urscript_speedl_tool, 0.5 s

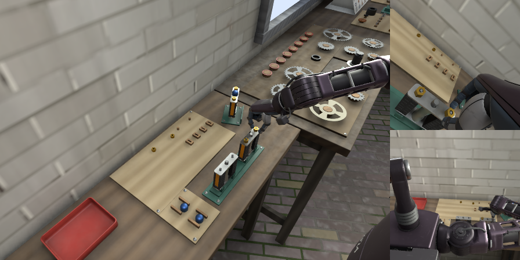R 189 564 584, -1 100 1, -73 -1 68, 8, tips 13 25 105, 13 53 105, 6 38 58, -9 35 52, -18 34 47. Base. Camera 1536, 0 70 71, 100 -1 0

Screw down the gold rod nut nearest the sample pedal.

speedl(in_tool([0.000, 0.000, 0.000, 0.00, 0.00, 0.00]), a=5)
rq_move(254)
set_thumb([-0.014, 0.021, 0.000])
set_index([0.016, -0.019, -0.002])
set_middle([0.000, 0.000, 0.000])
set_ring([0.000, 0.000, 0.000])
set_little([0.000, 0.000, 0.000])
set_base([0.000, 0.000, 0.000])
